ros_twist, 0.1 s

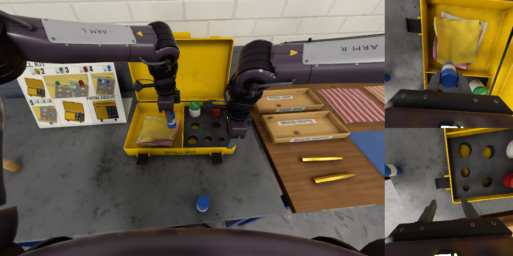R 432 -129 145, 1 0 -100, 100 -2 0, 60. L 532 87 149, -1 0 -100, 100 1 -1, 37. Base. Head 0 52. Camera 132 -1 579, 62 0 -79, 0 -100 0

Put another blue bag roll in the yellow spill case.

right_twist: {linear: {x: -0.136, y: 0.020, z: 0.007}, angular: {x: 0.00, y: 0.00, z: 0.00}}
right_gripper: {position: 0.058}
left_twist: {linear: {x: 0.063, y: -0.148, z: 0.001}, angular: {x: 0.00, y: 0.00, z: 0.00}}
left_gripper: {position: 0.032}
cmd_vel: {linear: {x: 0.000, y: 0.000}, angular: {z: 0.00}}
head: {pan: 0.00, tilt: 0.00}
